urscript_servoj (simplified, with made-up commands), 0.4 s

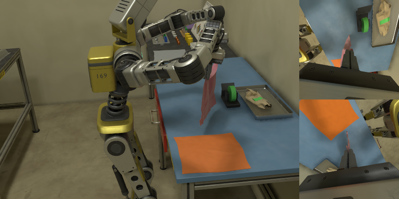R joints 111 46 -88 109 116 -99 0, 374 -160 1150, -9 8 -99, -91 41 11, 2. L joints 104 18 -80 81 104 -102 -47, 458 33 1157, -1 -8 -100, 91 -41 2, 2. Torso joints 460. Base. Camera 67 -1479 1713, 4 90 -44, 100 -7 -6
right: servoj([1.9340, 0.8048, -1.5301, 1.8989, 2.0276, -1.7345, 0.0069])
right: rq_move(250)
left: servoj([1.8075, 0.3088, -1.4027, 1.4170, 1.8076, -1.7732, -0.8286])
left: rq_move(251)
set_torso([0.460])
set_base([0.000, 0.000, 0.0000])

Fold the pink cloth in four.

right: servoj([1.9574, 0.8374, -1.5327, 2.0245, 2.1226, -1.6965, 0.3503])
right: rq_move(255)
left: servoj([1.8062, 0.2571, -1.3987, 1.3931, 1.7790, -1.7678, -1.0505])
left: rq_move(255)
